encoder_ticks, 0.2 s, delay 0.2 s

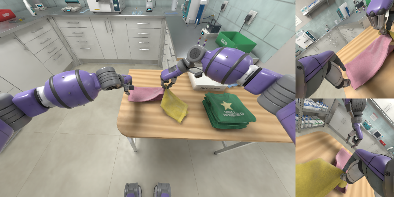R joints 97 38 -77 76 105 -62 -61, 567 -107 902, 9 0 -100, 2 100 1, 0, tips 15 37 123, 16 55 124, 7 45 63, -10 43 56. L joints 87 43 -77 108 33 -66 61, 555 106 887, 8 -2 -100, -98 17 -9, 17, tips 15 -25 124, 15 -69 125, 6 -43 74, -10 -40 66. Torso joints 433. Base. Head 0 52. Camera 161 0 1309, 62 0 -78, 0 -100 0
3149,2481,1169,2918,3238,1342,1348,0,15,37,123,16,55,124,7,45,63,-10,43,56,3036,2540,1176,3282,2420,1298,2737,17,15,-25,124,15,-69,125,6,-43,74,-10,-40,66,433,0,0,2048,2047,2636

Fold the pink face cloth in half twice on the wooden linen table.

3172,2447,1182,2868,3224,1342,1346,0,16,46,120,18,47,121,7,45,63,-10,43,56,3036,2540,1176,3282,2420,1298,2737,17,15,-25,124,15,-69,125,6,-43,75,-10,-41,65,433,0,0,2048,2047,2636
